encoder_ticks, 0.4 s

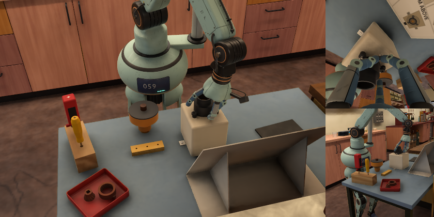R joints -26 30 95 -11 57 96, 432 188 167, -10 -15 -98, 44 -89 9, 52, tips 0 -10 147, 9 5 146, -71 41 147. Torso joints 261. Base. Camera 1325 11 886, -79 2 -61, 4 100 -3
1756,2384,3130,1925,2700,3143,52,0,-10,147,9,5,146,-71,41,147,261,0,0,2048

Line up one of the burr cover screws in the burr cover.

1777,2340,3204,1967,2590,3095,51,0,-8,147,7,4,146,-71,41,147,261,0,0,2048
